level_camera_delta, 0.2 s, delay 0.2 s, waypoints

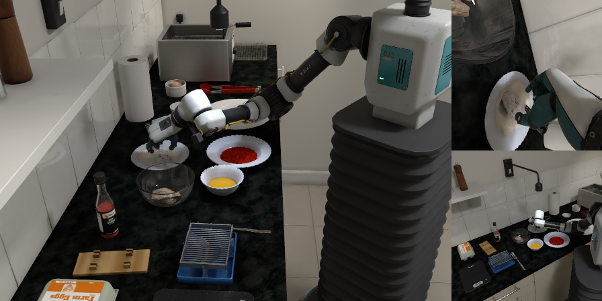R -226 760 1335, -15 87 47, -96 0 -29, 31, tips 15 15 124, 15 78 125, 7 43 74, -10 40 66, -21 39 59. Base. Camera 818, -1 50 87, 100 3 0

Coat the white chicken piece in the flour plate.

R499532510502500501501t500500500i500499500r500500500l500499500 B501500500
